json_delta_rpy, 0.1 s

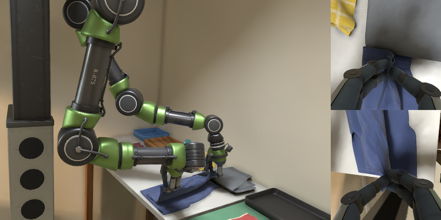R 327 -93 891, 4 43 -90, 14 -90 -42, 0, tips 0 -4 145, 12 9 147, -12 8 146. L 590 4 867, 13 44 -89, 16 -89 -42, 0, tips 0 13 144, 12 -3 147, -12 -3 146. Base. Camera -145 -981 1376, 44 88 -20, 90 -44 6

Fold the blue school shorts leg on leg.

{"right": {"position": {"x": -1.1, "y": 7.9, "z": 7.3}, "rotation": {"roll": -0.5, "pitch": -0.5, "yaw": 0.4}}, "left": {"position": {"x": 0.0, "y": 5.0, "z": 3.4}, "rotation": {"roll": -0.9, "pitch": 0.1, "yaw": 0.0}}}
